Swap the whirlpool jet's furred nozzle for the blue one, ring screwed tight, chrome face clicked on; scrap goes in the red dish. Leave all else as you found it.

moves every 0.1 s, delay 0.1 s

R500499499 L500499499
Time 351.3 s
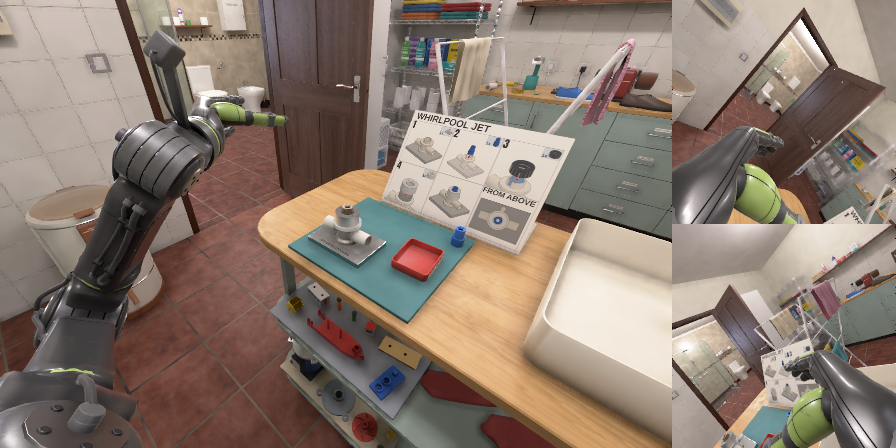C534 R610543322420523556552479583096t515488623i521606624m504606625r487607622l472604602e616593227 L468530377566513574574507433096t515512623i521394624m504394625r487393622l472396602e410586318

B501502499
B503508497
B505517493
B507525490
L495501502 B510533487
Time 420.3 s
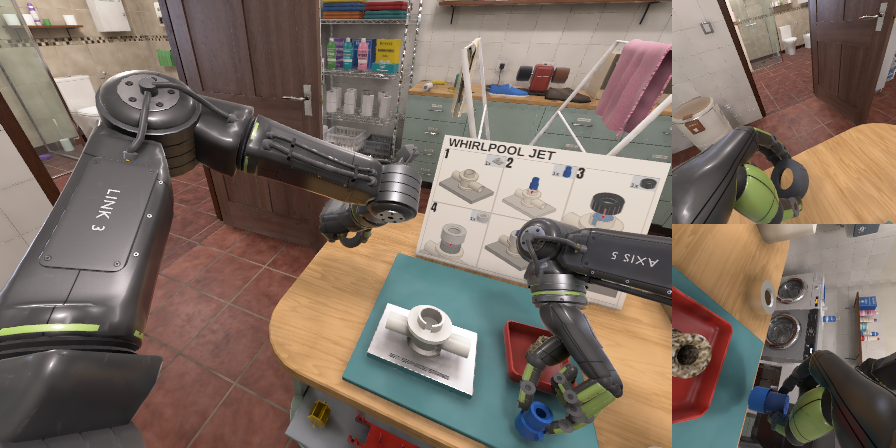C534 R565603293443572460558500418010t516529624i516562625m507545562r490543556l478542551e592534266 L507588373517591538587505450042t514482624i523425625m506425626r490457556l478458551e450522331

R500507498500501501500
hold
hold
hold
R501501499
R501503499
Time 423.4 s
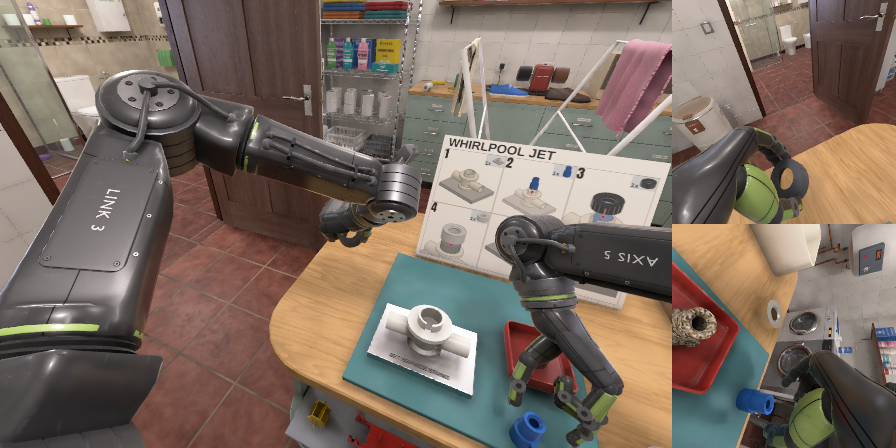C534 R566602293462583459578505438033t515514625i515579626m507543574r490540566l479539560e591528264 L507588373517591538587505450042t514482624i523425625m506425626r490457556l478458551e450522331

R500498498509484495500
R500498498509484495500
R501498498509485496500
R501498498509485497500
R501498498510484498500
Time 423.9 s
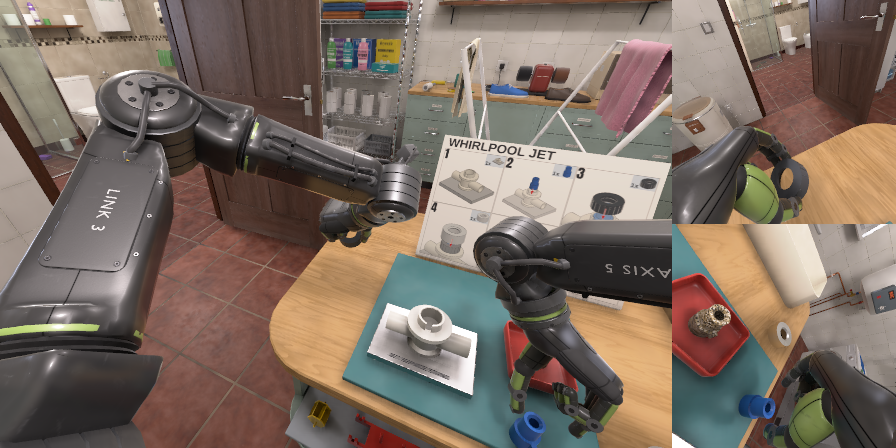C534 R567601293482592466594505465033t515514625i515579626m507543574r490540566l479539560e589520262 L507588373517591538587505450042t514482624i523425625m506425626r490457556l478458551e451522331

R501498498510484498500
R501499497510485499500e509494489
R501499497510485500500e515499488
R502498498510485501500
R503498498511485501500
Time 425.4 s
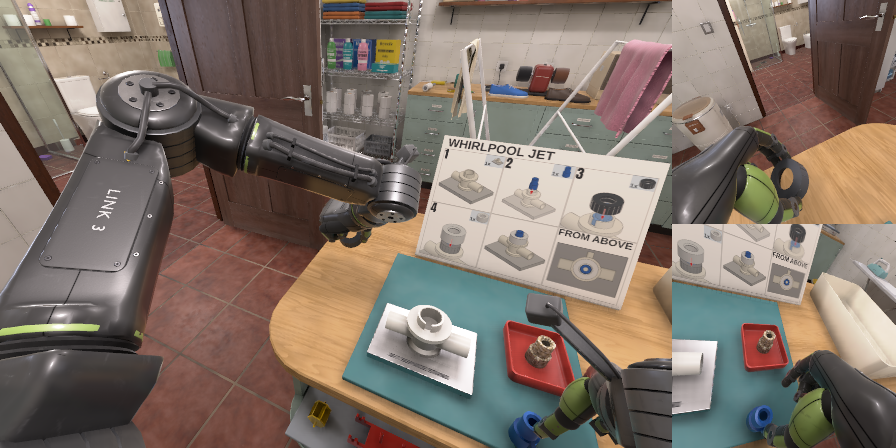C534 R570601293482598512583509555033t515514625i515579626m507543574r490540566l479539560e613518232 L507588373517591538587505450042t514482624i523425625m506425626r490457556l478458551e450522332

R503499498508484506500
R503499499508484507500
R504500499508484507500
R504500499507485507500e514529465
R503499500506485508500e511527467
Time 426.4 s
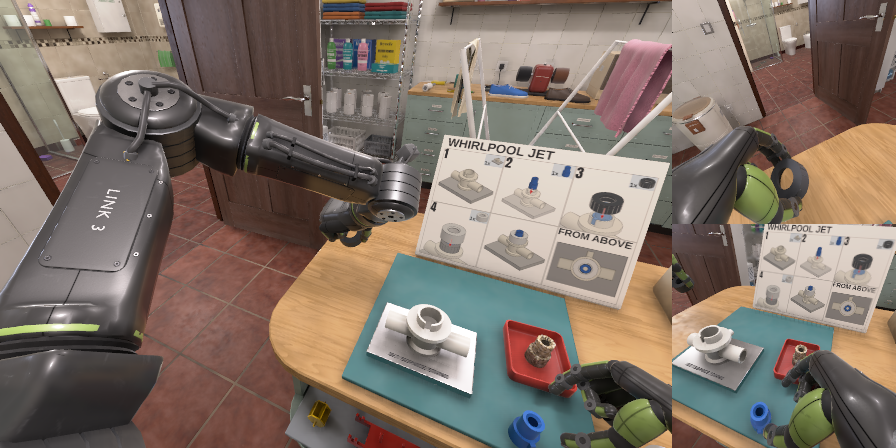C534 R572601293446583514535506594033t515514625i515579626m507543574r490540566l479539560e627542199 L507588373517591538587505450042t514482624i523425625m506425626r490457556l478458551e450522332

R503500502504485509500e502517498
R503500501504485508500
R502500500503485508500
R500499500503486508500e502529505 Le500499500
R498499500503489507500e501538504 Le501499500
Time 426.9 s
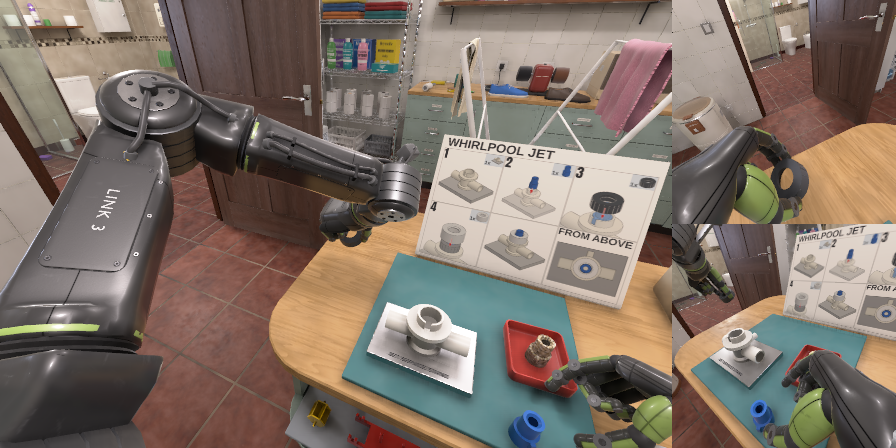C534 R573600294430572502506503600033t515514625i515579626m507543574r490540566l479539560e628551197 L507588373517591538587505450042t514482624i523425625m506425626r490457556l478458551e450522332

R499499500502492505500e498542502
R500499500501493504500e496543503
R502500499501495503500e495535503
hold
hold
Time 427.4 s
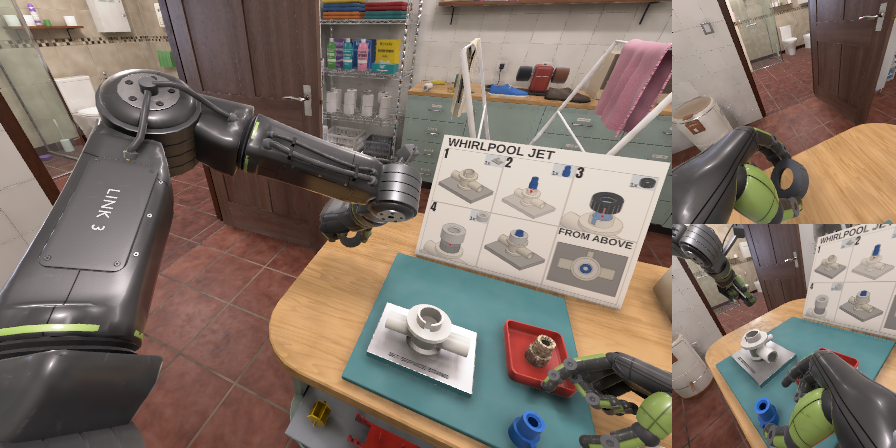C534 R574600294424565493490500600033t515514625i515579626m507543574r490540566l479539560e627572198 L507588373517591538587505450042t514482624i523425625m506425626r490457556l478458551e450522332

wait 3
R499499500
R498499500
R498499500
hold
hold
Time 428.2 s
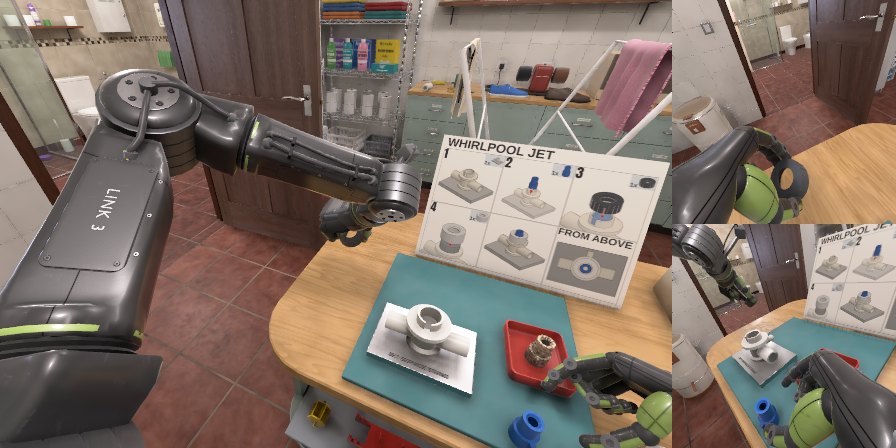C534 R573600294424565493490500600033t515514625i515579626m507543574r490540566l479539560e627572199 L507588373517591538587505450042t514482624i523425625m506425626r490457556l478458551e450522332

R491505499500501501500
R484512498
R483513498
R486510498 Lt505462487i498520496
R491505499
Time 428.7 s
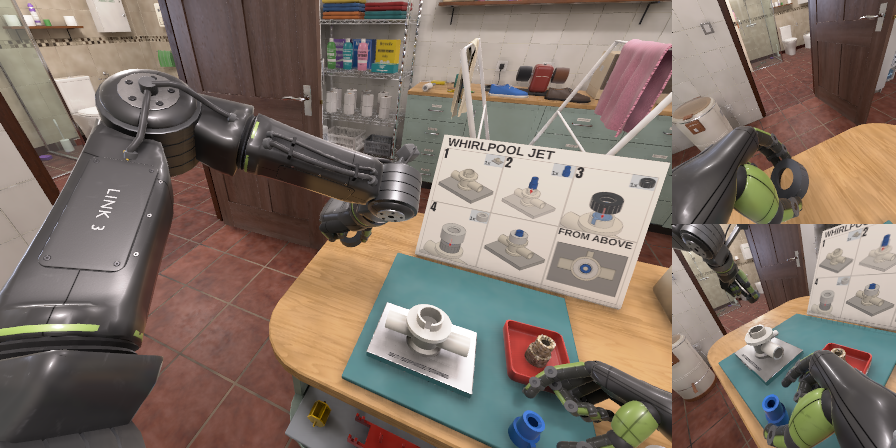C534 R568605293423564493491500600033t515514625i515579626m507543574r490540566l479539560e626574199 L507588373517591538587505450042t514482624i523425625m506425626r490457556l478458551e450522332

hold
R499499499
hold
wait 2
R496502499t500505500i500495500
R494504499499500499500
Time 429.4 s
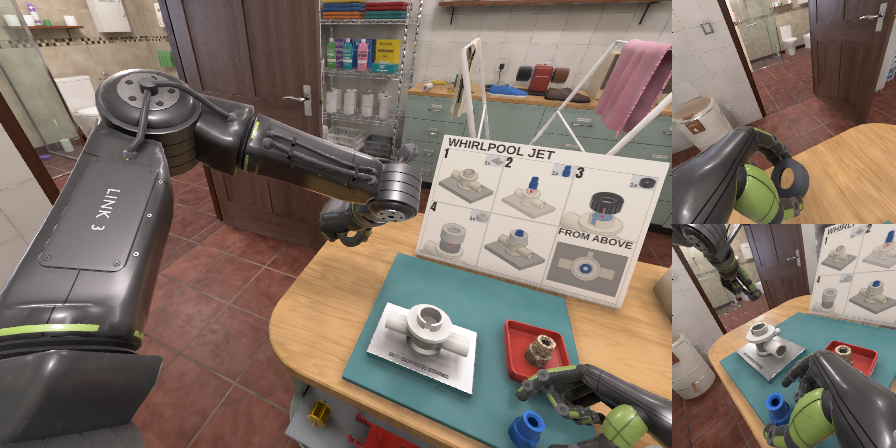C534 R566606293423564493491500600032t515514625i515579626m507543574r490540566l479539560e626575199 L507588373517591538587505450042t516482624i524425626m506425626r490457556l478458551e450522332

R495503499t500505500i500494500
R498500500499500500500t500505500i500493500
Rt500505500i500494500
Rt500505500i500493500 Lt502462487
Rt500505500i500493500
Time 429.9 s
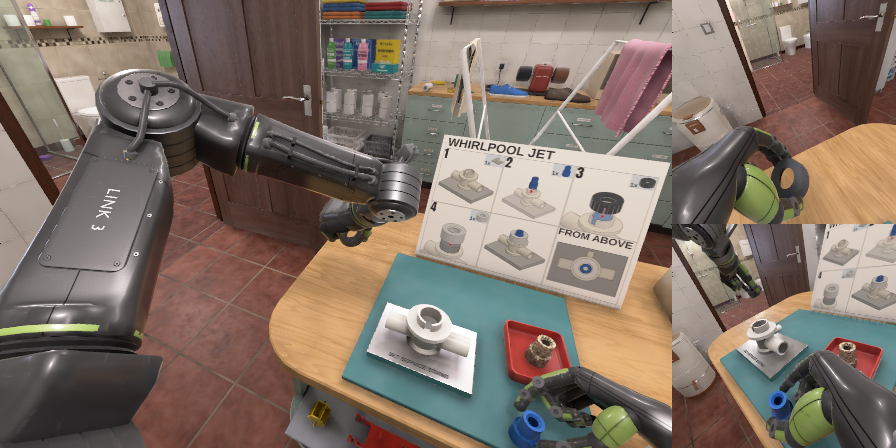C534 R565608293424564492491501600019t515522625i515569626m507543574r490540566l479539560e626575200 L507588373517591538587505450042t516482624i524425626m506425626r490457556l478458551e450522332

Rt500505500i500493500
R499499499t500505500i500493500
Rt500503499i500497499
Rt500506498i501492497m499500499r500500499l500500499
Rt501511497i502488496m500500497r500500497l500500497
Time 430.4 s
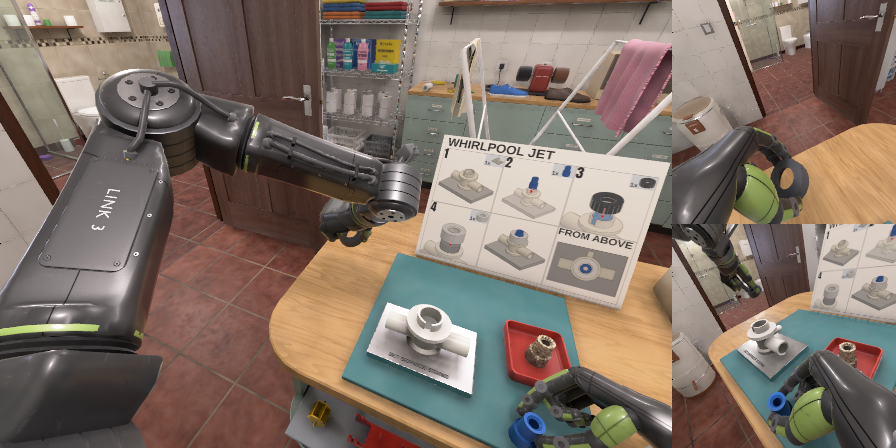C534 R565608293424564492491501600012t515526625i515563626m507544574r490540566l479539560e626575200 L507588373517591538587505450042t515482624i524425626m506425626r490457556l478458551e450522332

Rt502516496i503485495l501500497
Rm500500497r500500497
R499497499m500500497r500500497l501501498
R499489500m500500497l501500498
R497480502501501500500m500500497r500500497l500500498
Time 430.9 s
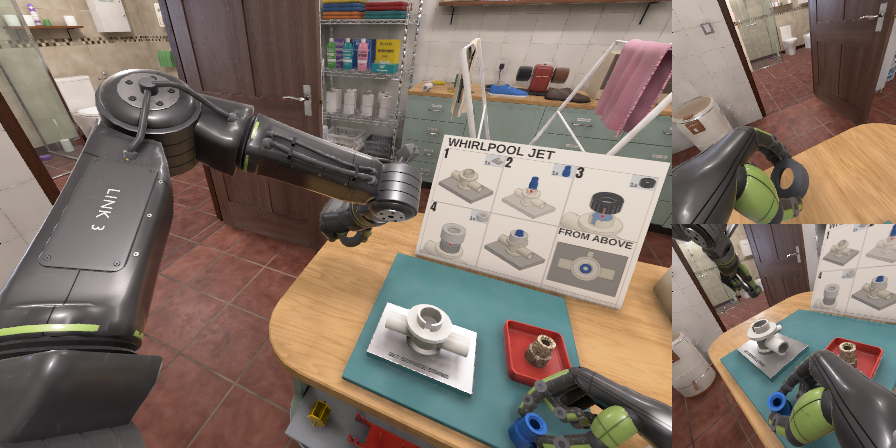C534 R565607293424564492491501600010t515527624i516561626m507544570r490540561l479540556e626575200 L507588373517591538587505450042t515482624i524425626m506425626r490457556l478458551e450522332

R491477509501504500500m500500497l500500498
R485478518500506500500m500500497r500501497l500500498
R478477527500509500500
R473475533501511500500m500500497r500501498l500501498
R471475534501512500500
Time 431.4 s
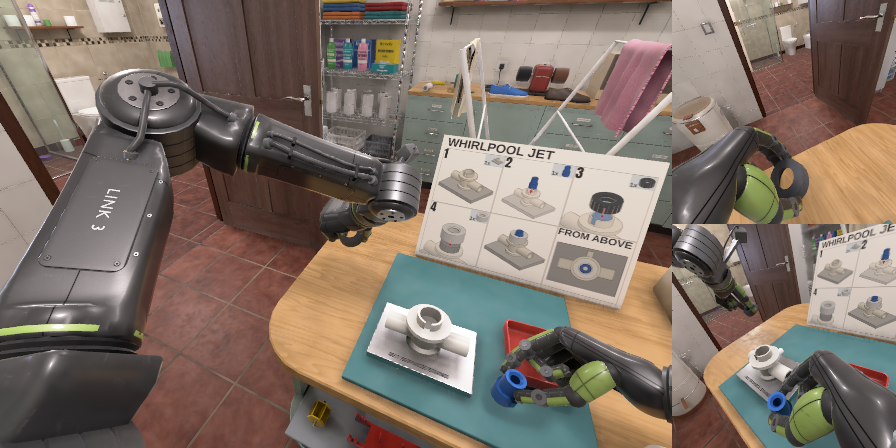C534 R557595303423564501502501600010t515527624i516561626m507544565r490541558l479540553e627571207 L507588373517591538587505450042t515482624i524425626m506425626r490457556l478458551e450522332

R471475535500513500500
R471475534500513500500m500501499r499501499l500501499
R473477532501512500500
R478483526501510500500
R484490519500508500500
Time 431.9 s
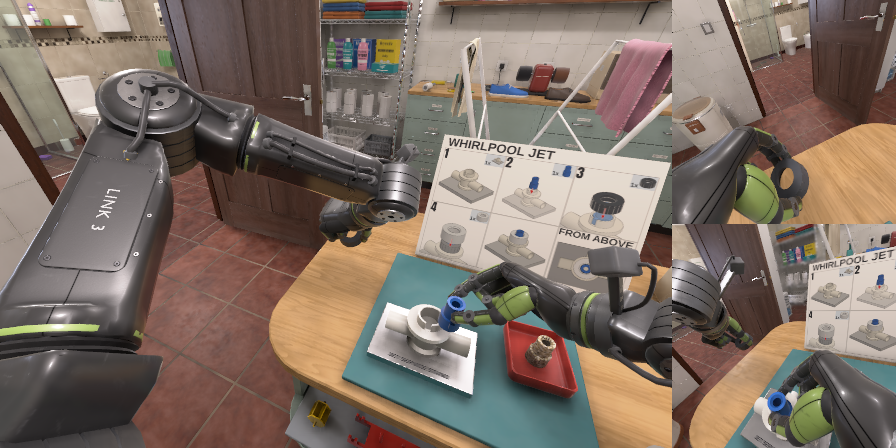C534 R542583322426565519524499597011t515527624i516561626m507545563r490542556l478541551e623566231 L507588373517591538587505450042t515482624i524425626m506425626r490457556l478458551e450522331

R491500511
R496509504500502500500
R499508500
hold
hold
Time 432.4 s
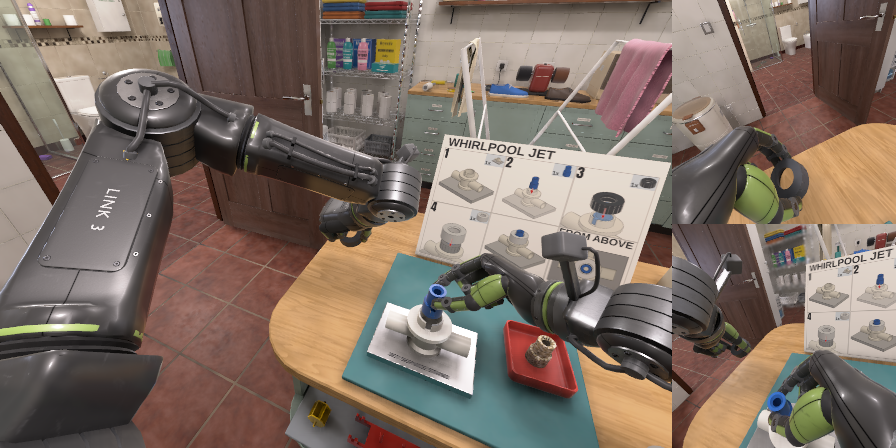C534 R539584327427565523530500595011t515527624i516561626m507545563r490542556l478542551e619567238 L507588373517591538587505450042t515482624i524425626m506425626r490457556l478458551e450522331

Rt503515496i501486495r500501499
hold
hold
R501499498
hold
R500499499
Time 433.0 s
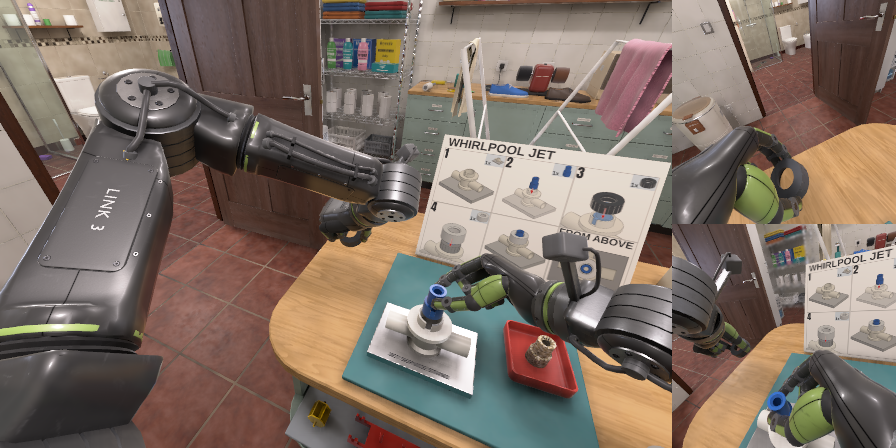C534 R539584327427565523530500595011t516527624i515561625m507545563r490543556l478542551e620568238 L507588373517591538587505450042t515482624i524425626m506425626r490457556l478458551e450522331

hold
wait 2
R500500501
R500502501
R500503500
R500504499
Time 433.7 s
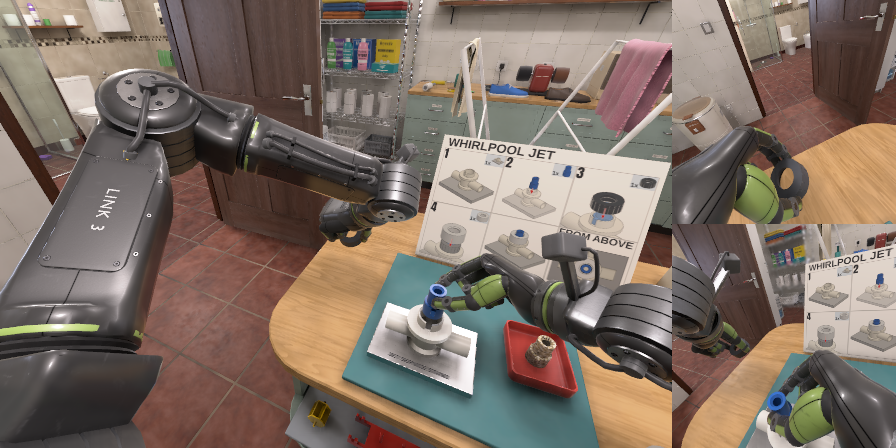C534 R539585328427565523530500595011t516527624i515561625m507545563r490543556l478542551e619568238 L507588373517591538587505450042t515482624i524425626m506425626r490457556l478458551e450522331

R500504499
R500504499
R500504499
R499504499t500515496
R499504499
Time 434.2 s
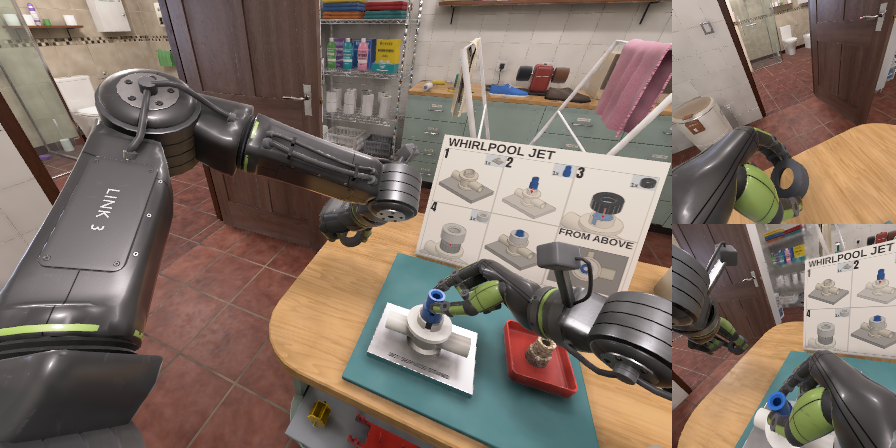C534 R539587328427565523530500595011t516527624i515561625m507545563r490543556l478542551e619570238 L507588373517591538587505450042t515482624i524425626m506425626r490457556l478458551e450522331

R500504499
R500504499
R500504499
R500504499
R500504499
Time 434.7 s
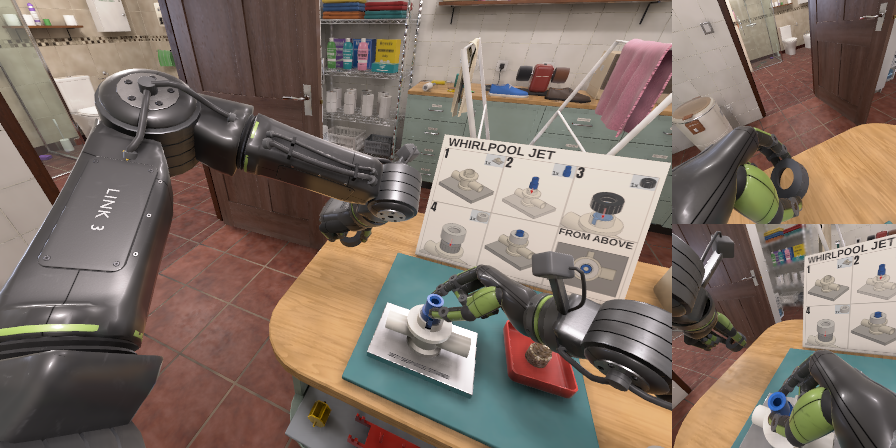C534 R539590328427565523530500595011t515527624i515561625m507545563r490543556l478542551e619571238 L507588373517591538587505450042t515482624i524425626m506425626r490457556l478458551e450522331

R500505499
R500505499
R500504499
R499503498
R500499499
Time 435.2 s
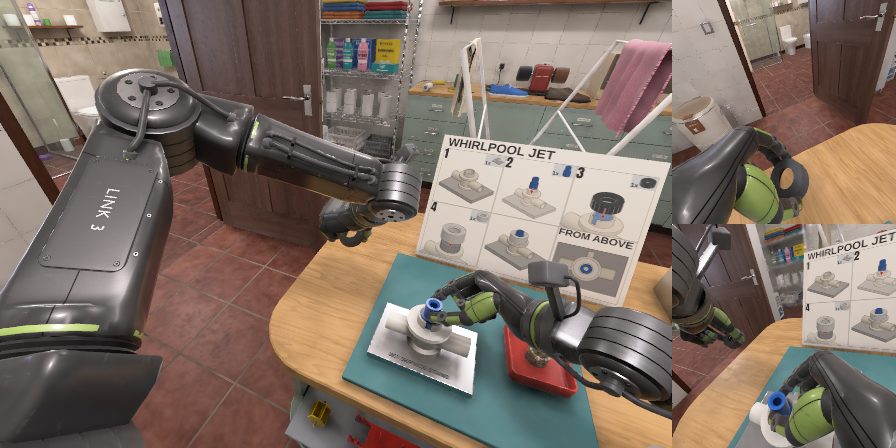C534 R539593328427564523530500595011t516528624i515562625m507545563r490543556l478542551e619573237 L507588373517591538587505450042t515482624i524425626m506425626r490457556l478458551e450522331

R500498499500500500500 Lt504462487m500521492
hold
hold
hold
hold
Rt500511498i502489497
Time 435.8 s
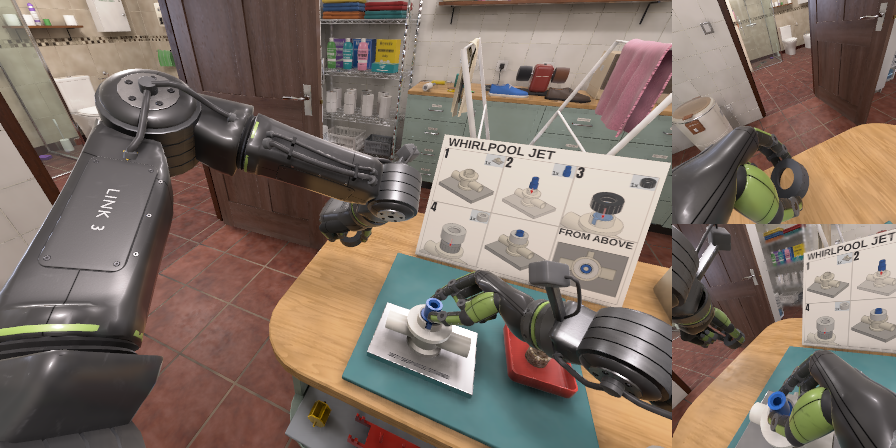C534 R539593328427564523530500595010t516528624i515562625m507545563r490543556l478542551e619573237 L507588373517591538587505450042t515482624i524425626m506425626r490457556l478458551e450522331

R499499499500501500500t500504499i501496499
R499498499500500500500t500499500i500501500
R499498499501499500500t500497500i499503500
R500498499t500495500i499505500
R501497498500500500500t500485499i500517499m500499505r500498504l500499504 L501498497
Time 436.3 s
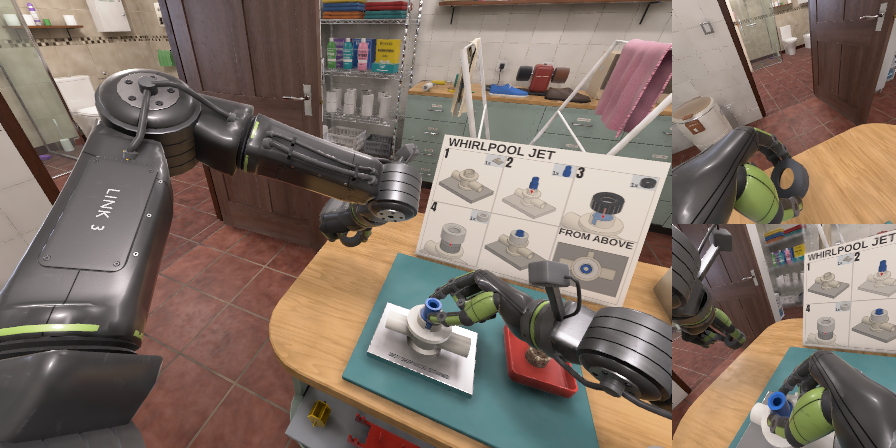C534 R539592328427564523530499595015t516525624i515565626m507545563r490543556l478542551e619573237 L507588373517591538587505450042t515482624i524425626m506425626r490457556l478458551e450522331

R506491496t499489500i500514500m500499504r500499503l500499503 L507497489498500501500
R511485495t499494500m500498507r500498506l501498506 L514495479495500502500
R515483493i500502500m500500506r500499504l500499503 L522493468492500504500
R517483492500501500500m500500506l500500503 L529492460489500505500e534492495
R520486488500502500500r500500502l500500502 L531491457488500505500e538491492
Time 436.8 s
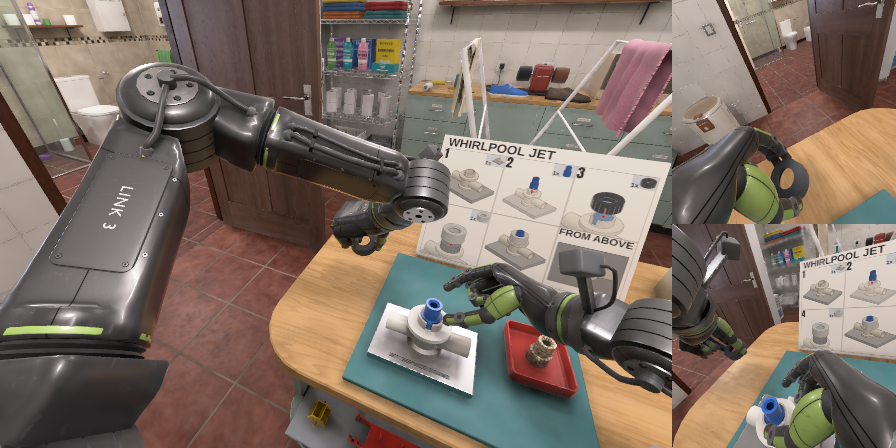C534 R545587326427564523530499595032t515514624i515579626m507543571r490540562l478539557e621569234 L514586362513595530586504450042t515482624i524425626m506425626r490457556l478458551e457520331

R524491483500504500500r500500502 L532490456488500505500e540486486
R529499476500506499500r500500502 L531491456488500505500e542482480
R533506470500508499500r500500502l501500501 L530491457489500505500e540485478
R535508468500509500500r500500502 L528492460490500505500e535494483
R535509468499510500500 L524494466491500504500e530502489
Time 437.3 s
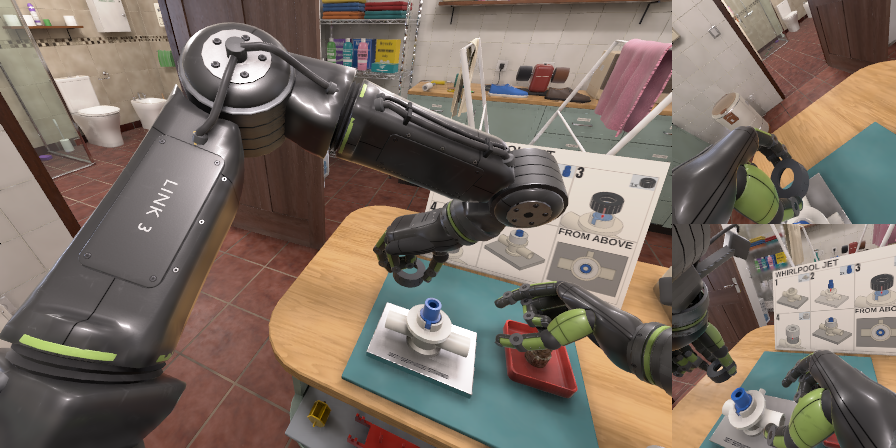C534 R560586315431565532541499591032t515514624i515579625m507543574r490540565l478539559e626566217 L531582338503600509586502450042t515482624i524425626m506425626r490457556l478458551e478512322

R535510468499510499500 L517502477493500502500e522506494
R535510468500509499500 L509511487496500501500
R535509467500509500500 L502516494
R535509467499510500500 L499516498499500500500
R535509468499510499500 L498510500
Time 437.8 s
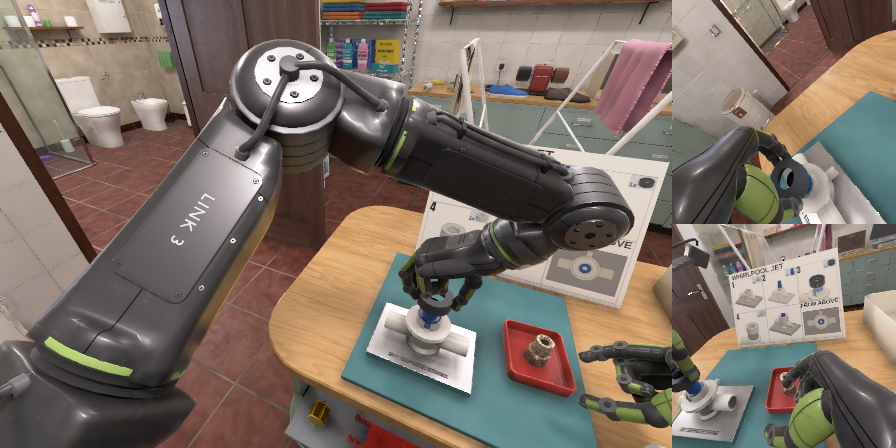C534 R581591297438565544557500582032t515514624i515579625m507543574r490540566l479539559e626564188 L538587328499600500586500450042t515482624i524425626m506425626r490457556l478458551e488515320

R535509468499509499500
R535510467499509499500
R535510467500510500500
R533509470500509500500
R530507473499508499500
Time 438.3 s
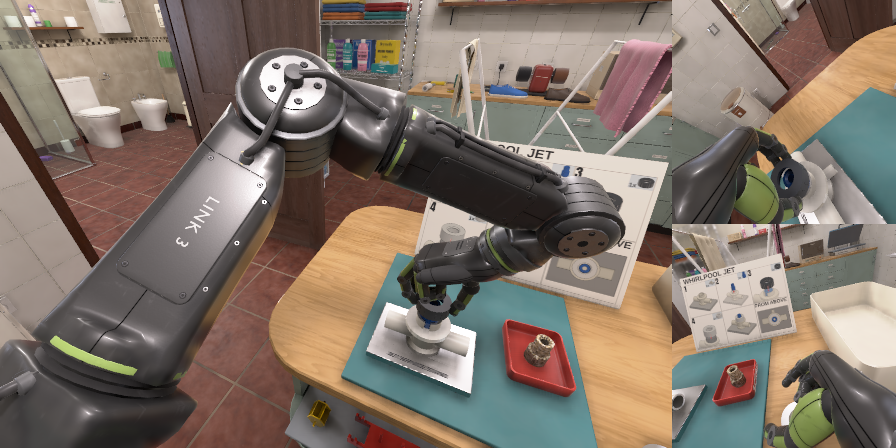C534 R602597280448566554572500570032t515514624i515579625m507543574r490540566l479539559e617555163 L538588329499600499586500450042t515482624i524425626m506425626r490457556l478458551e489517321

R522505479499506499500
R515504486500504500500
R507502493500503500500e495501493
Re498503497
hold
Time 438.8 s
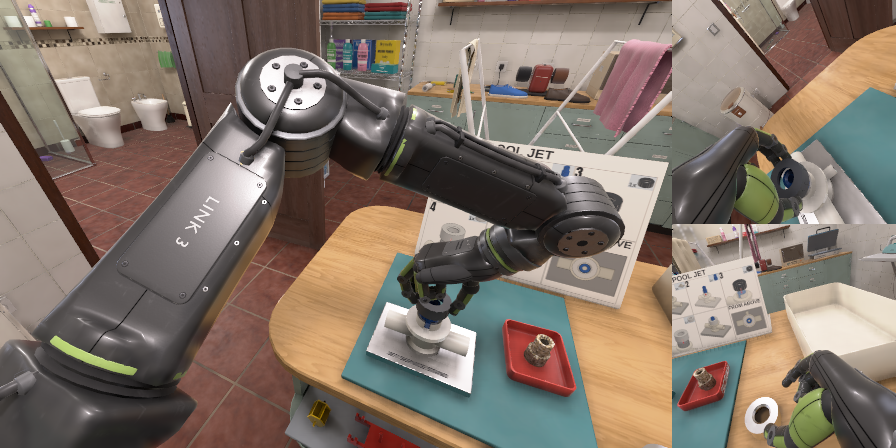C534 R611600272453567558578500563032t515514624i515579625m507543574r490540566l479539559e611550154 L538588329499600499586500450042t515482624i524425626m506425626r490457556l478458551e489517321

hold
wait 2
R498499501 L498499500
R497499501 L497499501
hold
R498498500
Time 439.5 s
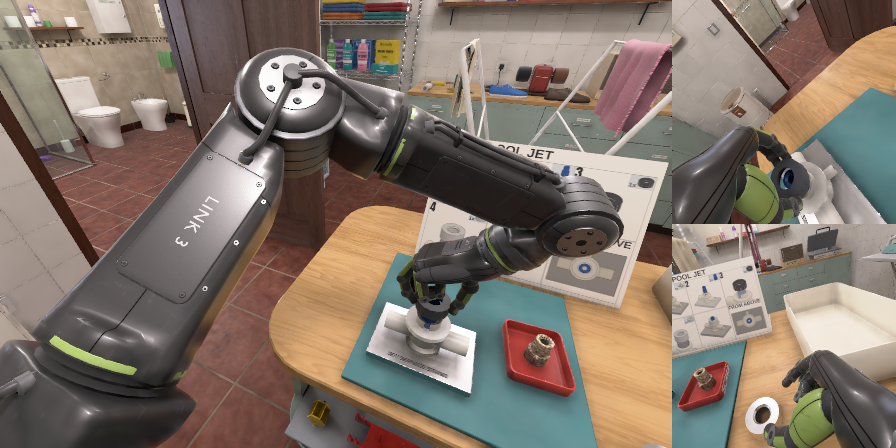C534 R611600272453567558578500563032t515514624i515579625m507543574r490540566l479539559e611551155 L538588329499600499586500450042t515482624i524425626m506425626r490457556l478458551e489517321

hold
hold
L500500499
hold
L500501499
